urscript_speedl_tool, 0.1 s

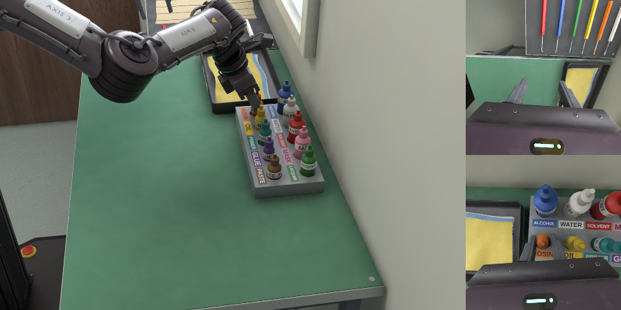R 51 757 1144, 41 91 11, 27 0 -96, 27. L -201 659 1444, 21 98 2, 97 -21 13, 60. Base. Camera 1610, 0 62 79, 100 1 0

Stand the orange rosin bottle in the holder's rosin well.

speedl(in_tool([0.000, 0.000, 0.000, 0.00, 0.00, 0.00]), a=5) # right
rq_move(159) # right
speedl(in_tool([0.000, 0.000, 0.000, 0.00, 0.00, 0.00]), a=5) # left
rq_move(116) # left
set_base([0.000, 0.000, 0.00])
